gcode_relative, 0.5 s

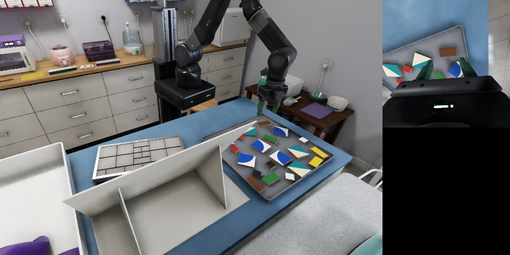R 568 28 79, 0 0 -100, 36 93 0, 67. Base. Camera 944 -712 541, -62 52 -58, 64 77 1

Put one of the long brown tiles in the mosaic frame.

G91 G1 X-1.9 Y7.1 Z-34.0
